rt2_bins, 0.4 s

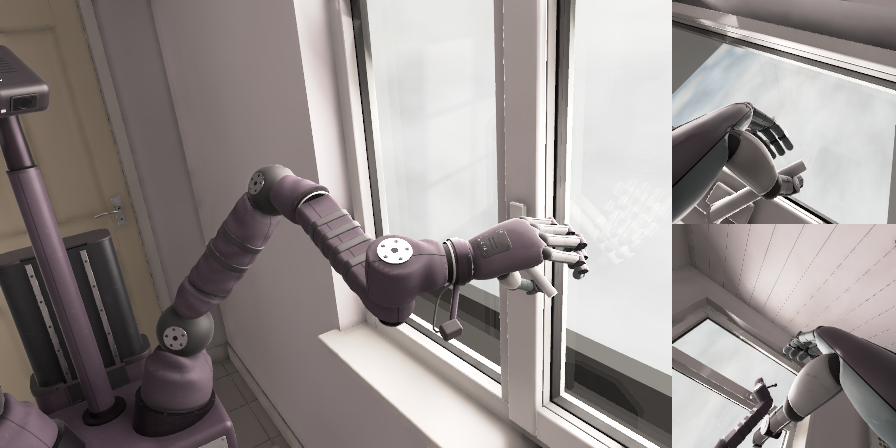R 426 -106 1429, -9 99 6, 100 9 2, 114, tips 15 -24 137, 21 109 141, 4 109 141, -13 110 136, -28 111 118. L 618 641 1266, 4 84 -54, -65 -39 -65, 36, tips 15 -11 140, 21 -61 140, 4 -61 140, -12 -62 136, -27 -65 121. Camera 1035 78 1607, -84 43 -33, 49 86 -13

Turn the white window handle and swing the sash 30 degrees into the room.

0 128 128 128 128 128 128 0 128 128 128 128 128 128 128 128 128 128 128 128 128 128 128 133 128 153 128 68 127 210 129 123 126 128 128 128 128 128 128 128 128 128 128 128 128
